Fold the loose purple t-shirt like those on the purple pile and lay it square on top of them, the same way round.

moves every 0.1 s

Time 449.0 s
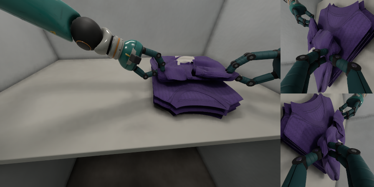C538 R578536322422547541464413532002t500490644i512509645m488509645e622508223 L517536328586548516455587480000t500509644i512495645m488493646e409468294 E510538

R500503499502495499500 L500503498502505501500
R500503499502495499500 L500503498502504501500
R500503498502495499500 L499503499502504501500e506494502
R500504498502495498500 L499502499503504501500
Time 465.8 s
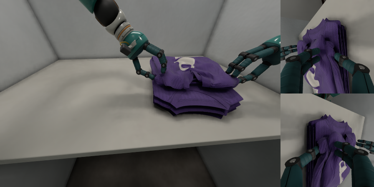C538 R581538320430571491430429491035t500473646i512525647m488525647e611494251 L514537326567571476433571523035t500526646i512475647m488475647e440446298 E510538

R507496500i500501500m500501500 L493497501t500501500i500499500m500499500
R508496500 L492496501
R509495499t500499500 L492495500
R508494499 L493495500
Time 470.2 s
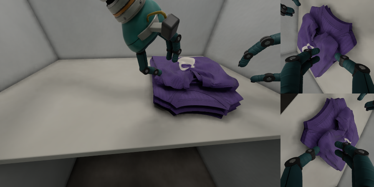C538 R575527309454577544442437552037t500473646i512526647m488526647e633488215 L517526313555576534435565461036t500527646i512474647m488474647e426435293 E510538

R494503498501509501500 L506503496500490499500
R494503498501509501500 L506503496500490499500
R493505497500509501500 L506504496500491500500
R493506498501509501500 L507505497500491500500
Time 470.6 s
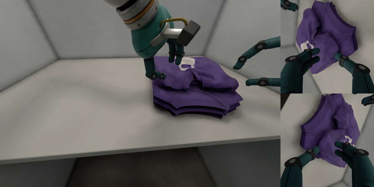C538 R573529308460576551451435558037t500473646i512526647m488526647e633487213 L520527311550576542441565452036t500527646i512474647m488474647e429440295 E510538

R493507499501510501500 L507508497500490499500
R493510499501510501500 L507510497500490499500
R494511499501509501500 L506511497500490499500
R494512499500509501500 L506513497501490499500
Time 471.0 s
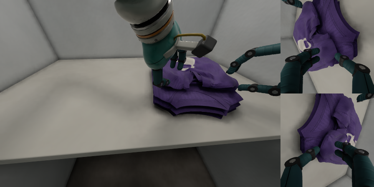C538 R570533307466575557461434564037t500473646i512526647m488526647e632492213 L522532310544575549450566444036t500527646i512474647m488474647e436446297 E510538

R493513499500509501500 L506514498501491500500
R494513499501508501500 L506513498500492500500
R495511499501507501500 L506511499500492499500
R495509499500506500500 L504509499500494499500
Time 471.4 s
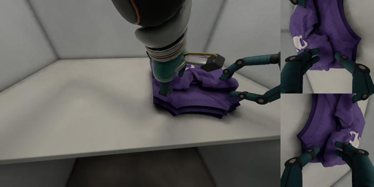C538 R568538307472574561469433568037t500473646i512526647m488526647e630498212 L525537310539574555458567439036t500527646i512474647m488474647e443453299 E510538

R497506500500504500500 L503506499500496500500
hold
hold
hold
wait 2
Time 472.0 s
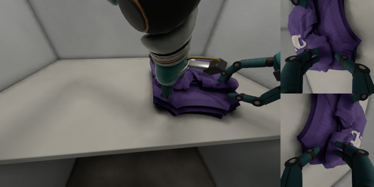C538 R567539307474574562471433568037t500473646i512526647m488526647e629501213 L525538310537574556459567438036t500527646i512474647m488474647e445455299 E510538

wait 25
R500501501 L500501500
R500501502 L501502501
R499502503 L501503502
R499502504 L501503502
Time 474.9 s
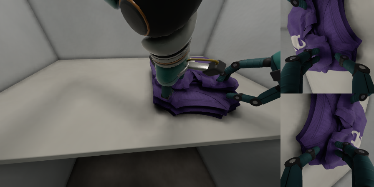C538 R567540308474574562471433568036t500473646i512526647m488526647e628501213 L525539310537574556459567438036t500527646i512474647m488474647e445455299 E510538

R500503505 L502503502
R500503505500501500500 L502503503
R499503505 L502503503
R499503506t500499500 L503502503
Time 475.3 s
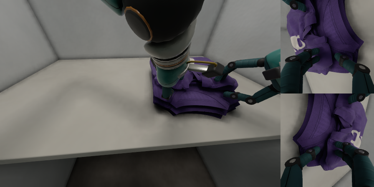C538 R567541310474574562472433568035t500474645i512526647m488526647e628502215 L526540311537574556459567438036t500527645i512474647m488474647e445456299 E510538

R500503506 L503502504
R500502506 L503502504
R499501506 L502501504
R499501507t500497501 L502501504
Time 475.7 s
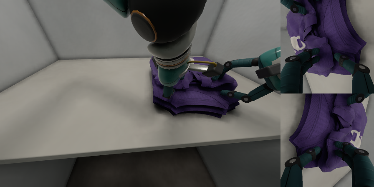C538 R566541313474574562472433569034t500475645i512526647m488526647e627503217 L527541313537574556459567438035t500526645i512474647m488474647e446457299 E510538

R499501507 L503501505
R499502506 L503501505
R498502506t500496501 L503501505
R498502506 L503501505
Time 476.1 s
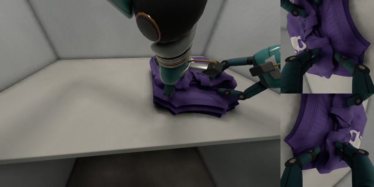C538 R566541315474574562471433568035t500474645i512526647m488526647e626504219 L529541315537574556459567438035t500526645i512474647m488474647e447457299 E510538

R498501506 L503501505t500502500
R499501505t500496501 L503500505
R499502504t500496501 L502500504
R499502503 L501500503t500503501
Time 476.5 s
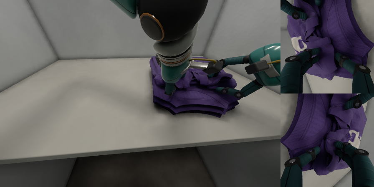C538 R565541317474574562471433569035t500474645i512526647m488526647e625504221 L530541316537574556459567438036t500527645i512474647m488474647e447457299 E510538

Rt500495501 L501501502
R500502502500500500500
L500501501
Rt500495501
R500501500 Lt500502501
hold
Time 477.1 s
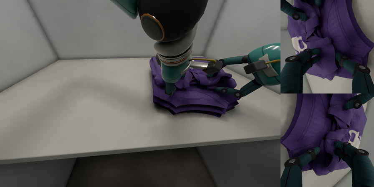C538 R565541317474574562471433569036t500473645i512526647m488526647e624504221 L530541317537574556459567438036t500527646i512474647m488474647e447457299 E510538

hold
R500500501t500495501 L500500501
R499498501 L500499501
R499496501 L500498501
R500495501 L500497501501500500500
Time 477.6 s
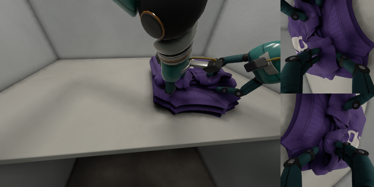C538 R565540318474574562471433569039t500470646i512526647m488526647e624504222 L530540317537574556459567438037t500528646i512474647m488474647e447457299 E510538

R500495501t500499501
R500496501t500503500 L501498500t500500499
Lt500499499
R500499500t500503499
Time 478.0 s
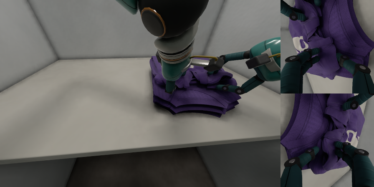C538 R565539318474574562471433569037t500472646i512526647m488526647e625503222 L530539317537574556459567438037t500528645i512474647m488474647e447456299 E510538

Rt500502499 Lt500499500
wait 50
Rt500502500i500498499m500498500 Lt500498500i500502500m500502500
Rt500504499i500496499m500497499 Lt500495499i500504499m500505499
Rt500501500i500498500m500498500 Lt500488497i500509498m500510497
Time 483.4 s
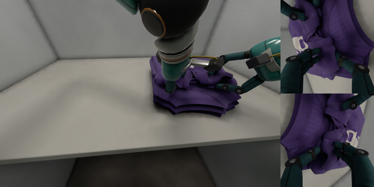C538 R565539318474574562471433569032t500475645i512524646m488524646e625503222 L530540317537574556459567438030t500524645i512476646m488477647e447456299 E510538

Lt500485495i500512497m500512496
Rt500501500i500499500m500499500 Lt500490497i500508498m500508498
Rt500503499i500497499m500497499 Lt500497500i500504500m500504500
Rt500501500i500498500m500498500 Lt500501502m500501501
Rt500503499i500497499m500497499 Lt500503502i500499501m500499501
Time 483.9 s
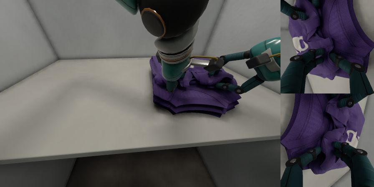C538 R565539318474574562471433569028t500477645i512522646m488522646e625503222 L530540317537574556459567438011t500514643i512485645m488486645e447456299 E510538

R500500501t500513496i500490497m500490497 Lt500505502i500496501m500496501
Rt500500501i500499500m500499500 Lt500507502i500495502m500494502
Rt500507498i500494499m500494499 Lt500507502i500495502
Rt500512496i500490497m500490497 Lt500504501i500497501m500496501
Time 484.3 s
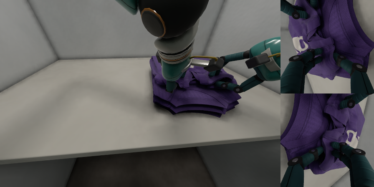C538 R565539318474574562471433569016t500483643i512516645m488516645e625503222 L530540317537574556459567438023t500521645i512480647m488480647e447456299 E510538

Rt500511496i500491498m500491498 Lt500501500i500499500m500499500
Rt500505499m500495499 Lt500499500i500501500m500501500
Rt500499502i500499501m500499501 Lt500498500i500503500m500503500
Rt500497502i500501501m500501501 Lt500495499i500504499m500504499
Rt500495503i500504502m500503502 Lt500499500i500502500m500501500
R499500500t500493503i500506502m500505502 Lt500496499i500503499m500503499
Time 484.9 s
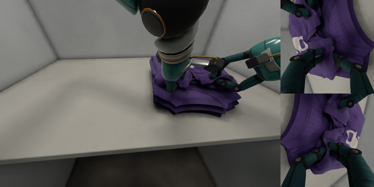C538 R565539318474574562471433569005t500489643i512510644m488511644e625503222 L530540317537574556459567438018t500518645i512483646m488483646e447456299 E510538

Ri500506502m500505502 Lt500488496i500510497m500509497
Lt500480491i500516494m500516494
Rt500500501i500500501m500500501 Lt500479490i500517493m500517493
R500500501t500504498i500497499m500497499 Lt500485493i500513495m500514495
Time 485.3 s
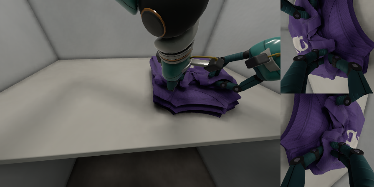C538 R565539318474574562471433569015t500484645i512516646m488515646e624503223 L530540317537574556459567438000t500505640i512493643m488493643e447456299 E510538

Rt500511496i500492497m500492497 Lt500492497i500508498m500508498
Rt500514494i500489496m500489496 Lt500497500i500504500m500504500
Lt500499501i500503500m500502500
Rt500511495i500491497m500491497 Lt500500501i500501500m500501500
Ri500491497 Li500502500
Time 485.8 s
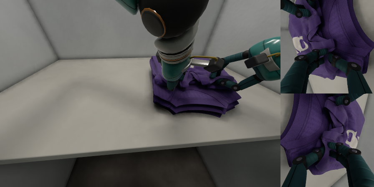C538 R565539318474574562471433569000t500492643i512508644m488509645e624503223 L530540317537574556459567438000t500506643i512493645m488492645e447456299 E510538

Rt500517491i500487494m500486494 Lt500500501m500502500
Rt500519489i500485493m500484492 Lt500499500
Rt500523486i500482491m500480490 Lt500493497i500507497m500507497
Rt500524486i500481491 Lt500489495i500510496m500510496
Lt500481489i500517492m500517492
Rt500524485 Lt500477485i500520489m500521489
Rm500479490 Lt500477485i500521489
Lt500477485
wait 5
R500499499500499500500 L499499500
R501498499 L499498499500501500500
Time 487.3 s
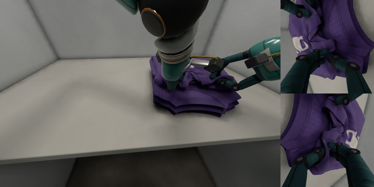C538 R565539318474574562471433568000t500493643i512508644m488509645e624503223 L530539317537574556459567438000t500505642i512495645m488495645e447456299 E510538

R502497498501498501500 L498496499501502500500
R503496497501497501500 L498495499501503499500
R503495496501496501500i500480490 L497494499501503499500
R503495496501496501500 L497494499501503499500
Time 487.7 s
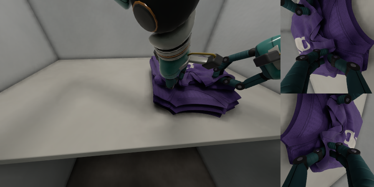C538 R566537317471573561469432566000t500493643i512508644m488509645e626501221 L529537316540573556458568441000t500505642i512495645m488495645e445455299 E510538

R504496495501496501500 L496495498501504499500
R504496495502496501500 L496495498501504499500
R504496496502496501500 L496495499501504499500
R504497496502496501500 L496497498501504499500
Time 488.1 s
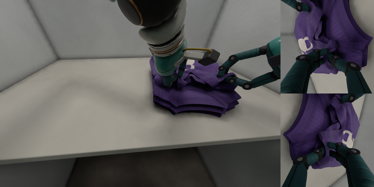C538 R567535315466571561466430563000t500493643i512508644m488509645e629498217 L527535315544571554455570444000t500505642i512495645m488495645e441453299 E510538

R504499496501495502500 L496498499502505499500
R504499495501495502500 L496498499502505498500e491498500
R504499496502495501500 L496497499502505498500
R504499495502495501500 L495497498502505499500
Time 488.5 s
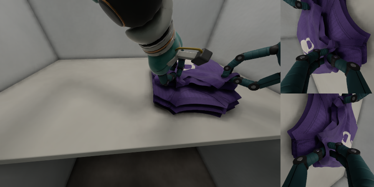C538 R569534313460569560463428558000t500493642i512508644m488509645e631496214 L526534315550569553453572449000t500505642i512495645m488495645e437452299 E510538

R505499496502496501500 L495498498501504499500
R505499496502496501500 L495499499501504498500
R505499496502495501500 L495499499502505498500
R505499496502495501500 L495499499502505499500
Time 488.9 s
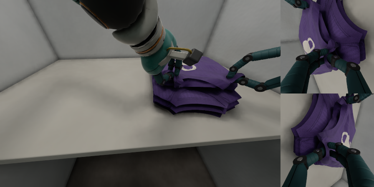C538 R571534311455567559460425554000t500493642i512508644m488509645e632494210 L524533314555567551451575454000t500505642i512495645m488495645e431453298 E510538

R505499496502495502500 L495498499502505499500
R505500495502495502500 L495499499501505498500
R505500495501495501500 L495500498501505498500e482511498
R505499496501496501500 L494500499502504499500e478518498
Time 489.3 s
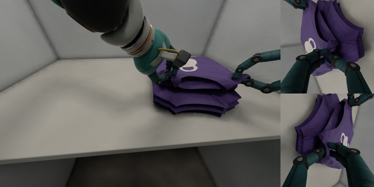C538 R573533309449564557458423549000t500493642i512508644m488509645e633492208 L522533313560564548450577460000t500505642i512495645m488495645e425455298 E510538

R505499497502496501500 L494499499502504499500e478520497
R504501497502496501500 L495500500501504499500e480518497
R503500498 L496500500501503499500e486512497
R502500498500498500500 Le491508498
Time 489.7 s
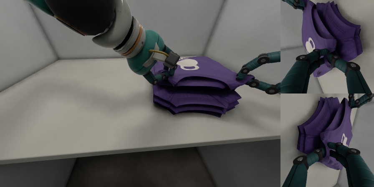C538 R574533308445562556457422545000t500493642i512508645m488509645e633493206 L520532313564562546449578464000t500505642i512495645m488495645e417462297 E510538

L499500500
L499500500
hold
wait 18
R501501499 L500501499
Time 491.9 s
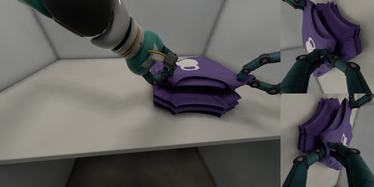C538 R575533308445562555456422544000t500493642i512508645m488509645e633493206 L520532313564562546449578464000t500505642i512495645m488495645e416463296 E510538

R501502498 L500502498500501500500e497507500
R501502497 L500502497e496510499
R500502497 L500503496499501500500e497509499
R500502497500499499500 L501503496499501501500e498507499
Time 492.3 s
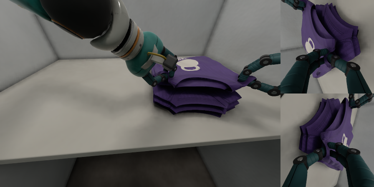C538 R575534307445562555456422544000t500493642i512508645m488509645e633492205 L520533312564562544449578465000t500505642i512495645m488495645e415466296 E510538

R500506496 L501505496e499509499
R501506497499500499500 L501505496499501501500e499509499
R501505497499500499500 L500505496e499508499
R500505498499499499500 L500505497499501501500e500506500
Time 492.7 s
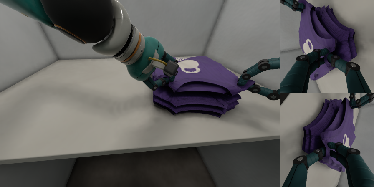C538 R575537305445564554455423545000t500493642i512508645m488509645e633493204 L520536310564564543447577464000t500505642i512495645m488495645e415470296 E510538

R500505498 L500505498e501503500
R500506498499499499500 L500507498499501501500
R500506498 L500506498
R500506499499499499500 L500506498499501502500
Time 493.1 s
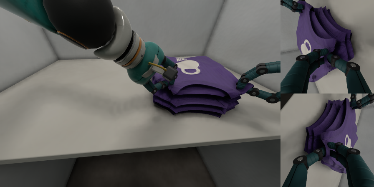C538 R575539305445565553453424545000t500493642i512508645m488509645e633494204 L520538309564565541446576464000t500505642i512495645m488495645e415471296 E510538

R500505499 L500505499
R500503500499500499500 L501503500
R500503500 L500503500
hold
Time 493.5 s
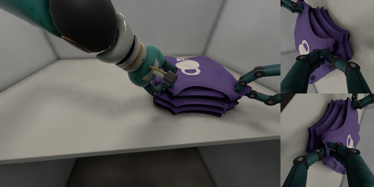C538 R575541305446566552452425546000t500493642i512508645m488509645e633494205 L520540309563566540444575464000t500505642i512495645m488495645e416471296 E510538

hold
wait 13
R500500499 L500500499
R500499499t500522487i500482491m500480490 L500499499t500482489i500516492m500515492
Rt500516491i500487494m500485493 L500498499t500495498i500505498m500505498
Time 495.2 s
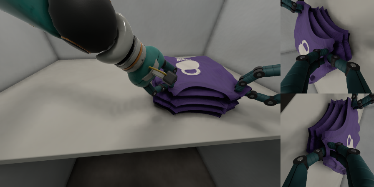C538 R575541304446566552452425546000t500493642i512508645m488509645e633494205 L520540309563566540444575464000t500505642i512495645m488495645e416471296 E510538

R501498500t500502499i500498499m500496498 L499498500500500501500t500508502i500493501m500494501
R501498499t500493503i500505502m500504501 L499498500t500511503i500491502m500491502
R501498499t500489503i500509502m500507501 Lt500512504i500490502m500491502
Rt500488503i500509502m500508501 L500499500t500509502i500492501m500492501
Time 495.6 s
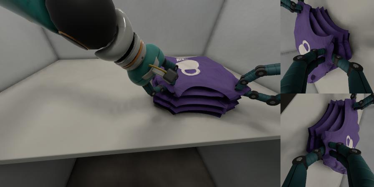C538 R575540304446566552452425546007t500488644i512512646m488512646e633493204 L520539308562567540444574464010t500514645i512487646m488487646e416470296 E510538

R500499500t500493501i500506501 L499499500
R500498500t500496500i500504500m500504500 L499498500i500496500m500496500
R501498500500499499500t500497500i500504500m500504500 Lt500503500i500497500m500497500
L500498500t500503500i500497500m500497500
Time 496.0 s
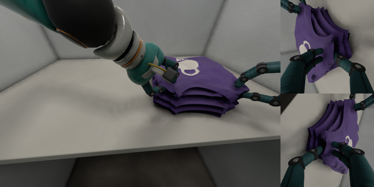C538 R575539304446567551451425545021t500480645i512518647m488518646e633493205 L520538308562567540444574464020t500519646i512482647m488482647e416470296 E510538

R501499500t500496500i500504500m500504500 Lt500503500i500497500m500497500
R500498499 L500498499t500503500i500496500m500496500
R500498499 Li500497500
hold
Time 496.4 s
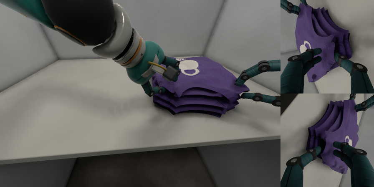C538 R575539304446567551451426545029t500476645i512522647m488522646e633492204 L520538308562567540444574464028t500523646i512478647m488478647e416469296 E510538

hold
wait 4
R502500499 L498500499t500501500
R504500497t500499500i500501500m500501500 L495499498i500499500
R506500495e503493495 L493499496
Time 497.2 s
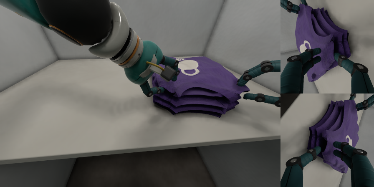C538 R577539303446567551451426545030t500476645i512523647m488523646e633492204 L518537307562567540444574464030t500524646i512477647m488477647e415469296 E510538

R507499493t500498500i500502500m500502500 L492499495t500502500i500498500m500498500
R508498493499500500500t500499500 L490499495i500499500
R508497494t500498500i500502500m500502500 L490497496t500502500i500498500m500498500
R507498495 L490497497
